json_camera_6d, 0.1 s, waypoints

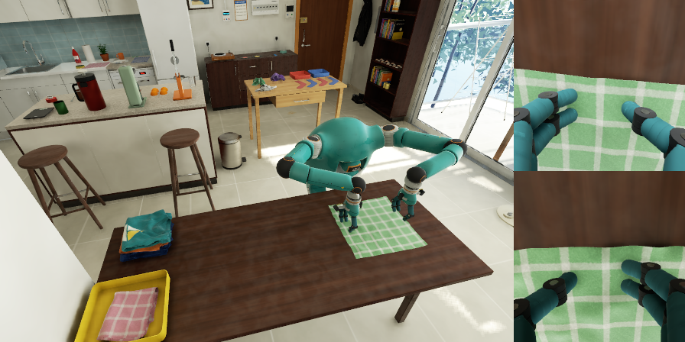R 421 249 1222, 3 81 59, -18 -57 80, 45, tips 0 -32 146, 12 31 147, -12 30 147. L 692 204 1261, 5 80 60, 19 58 -79, 46, tips 0 32 145, 12 -31 147, -12 -31 147. Base. Camera 959, -5 -82 -58
{"right": {"position": [0.421, 0.249, 1.222], "rotation": [-0.982, 0.135, -0.128, -0.183, -0.573, 0.798], "gripper": 0.045, "thumb": [0.000, -0.032, 0.146], "index": [0.012, 0.031, 0.147], "middle": [-0.012, 0.030, 0.147]}, "left": {"position": [0.692, 0.204, 1.261], "rotation": [0.981, -0.151, 0.123, 0.189, 0.578, -0.794], "gripper": 0.046, "thumb": [0.000, 0.032, 0.145], "index": [0.012, -0.031, 0.147], "middle": [-0.012, -0.031, 0.147]}, "base": [0.000, 0.000, 0.000]}

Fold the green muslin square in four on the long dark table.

{"right": {"position": [0.421, 0.265, 1.234], "rotation": [-0.982, 0.138, -0.131, -0.187, -0.569, 0.801], "gripper": 0.046, "thumb": [0.000, -0.032, 0.146], "index": [0.012, 0.031, 0.147], "middle": [-0.012, 0.031, 0.147]}, "left": {"position": [0.693, 0.222, 1.273], "rotation": [0.981, -0.149, 0.124, 0.188, 0.572, -0.799], "gripper": 0.046, "thumb": [0.000, 0.032, 0.145], "index": [0.012, -0.031, 0.147], "middle": [-0.012, -0.031, 0.147]}, "base": [0.000, -0.001, 0.000]}
